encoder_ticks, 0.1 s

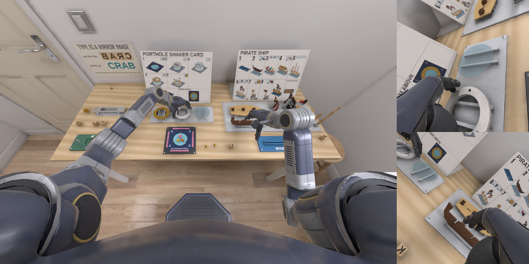R joints 69 26 -62 115 30 -88 -3, 452 -257 143, 0 0 -100, 98 18 0, 96, tips 15 -12 123, 21 106 124, 4 106 125, -13 107 122, -28 104 102. L joints 20 55 -60 44 71 -53 -45, 643 107 27, 0 0 -100, -62 79 0, 96, tips 14 7 124, 22 -117 119, 4 -117 125, -9 -37 59, -21 -38 54. Torso joints 580. Base. Head 0 58. Camera 103 0 667, 53 0 -85, 0 -100 0
2836,2340,1339,3360,2386,1052,2018,96,15,-12,123,21,106,124,4,106,125,-13,107,122,-28,104,102,2275,2675,1362,2545,2859,1444,1541,96,14,7,124,22,-117,119,4,-117,125,-9,-37,59,-21,-38,54,580,0,0,2048,2047,2708

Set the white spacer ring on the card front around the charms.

2836,2341,1339,3360,2386,1052,2018,96,15,-12,123,21,106,124,4,106,125,-13,107,122,-28,104,102,2275,2675,1362,2545,2859,1444,1541,83,15,1,124,21,-110,122,4,-109,127,-10,-38,58,-21,-38,55,580,0,0,2048,2047,2708
